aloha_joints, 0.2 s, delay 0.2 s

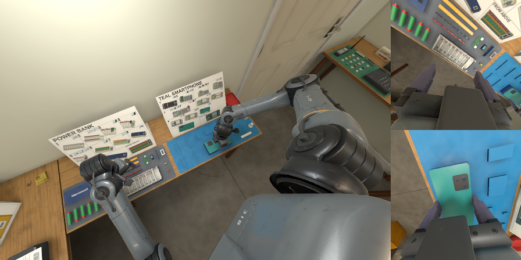R joints 18 67 -66 105 -50 -32 45, 266 -369 41, 0 0 -100, 90 -43 0, 75. L joints 17 -7 -16 94 -6 -112 23, 495 86 221, 0 0 -100, 0 -100 0, 94. Torso joints 593. Base. Head -52 66. Camera 197 -47 901, 25 -32 -91, -79 -62 0
[0.296, -0.130, -0.278, 1.638, -0.102, -1.960, 0.398, 1.00, 0.316, 1.172, -1.144, 1.832, -0.864, -0.556, 0.784, 0.80, 0.593, 0.000, 0.000, 0.000, -0.906, 1.152]

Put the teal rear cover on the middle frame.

[0.296, -0.129, -0.278, 1.639, -0.102, -1.960, 0.398, 1.00, 0.315, 1.169, -1.145, 1.827, -0.861, -0.556, 0.780, 0.94, 0.593, 0.000, 0.000, 0.000, -0.905, 1.152]
